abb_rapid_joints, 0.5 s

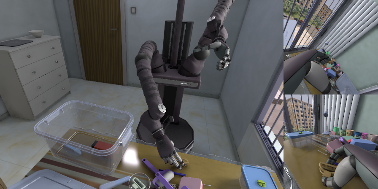R joints -3 84 19 45 20 17 -35, 792 112 26, -2 57 -82, 93 31 19, 37, tips 15 12 140, 24 64 140, 6 65 141, -9 33 65, -22 32 58. L joints 15 -13 26 131 43 -14 35, 561 163 473, 69 -68 -24, -66 -73 17, 114, tips 15 24 137, 21 -109 141, 4 -109 141, -13 -110 136, -28 -111 118. Torso joints 536. Camera 1330 43 688, -84 -19 -51, -24 97 2
T_ROB_R: MoveAbsJ [-2.9,83.8,19.4,44.7,20.2,17.3,-35.3], vmax, fine, tool0;
T_ROB_R: g_MoveTo 37.0;
T_ROB_R: Set_thumb [15.3,12.4,139.9];
T_ROB_R: Set_index [23.9,63.9,140.4];
T_ROB_R: Set_middle [6.2,64.8,140.7];
T_ROB_R: Set_ring [-8.6,32.7,64.7];
T_ROB_R: Set_little [-22.0,31.9,58.4];
T_ROB_L: MoveAbsJ [14.6,-13.4,26.4,131.5,43.1,-13.6,35.3], vmax, fine, tool0;
T_ROB_L: g_MoveTo 114.2;
T_ROB_L: Set_thumb [15.0,24.4,137.4];
T_ROB_L: Set_index [21.1,-109.3,140.6];
T_ROB_L: Set_middle [4.0,-109.3,140.5];
T_ROB_L: Set_ring [-12.6,-110.0,135.9];
T_ROB_L: Set_little [-28.0,-111.1,118.1];
Set_torso [535.9];

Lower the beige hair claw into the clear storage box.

T_ROB_R: MoveAbsJ [-3.5,67.5,18.1,64.6,27.6,2.1,-32.6], vmax, fine, tool0;
T_ROB_R: g_MoveTo 21.8;
T_ROB_R: Set_thumb [15.9,20.4,139.3];
T_ROB_R: Set_index [23.0,61.2,139.9];
T_ROB_R: Set_middle [6.4,60.0,138.9];
T_ROB_R: Set_ring [-8.6,34.8,58.8];
T_ROB_R: Set_little [-22.0,33.5,54.4];
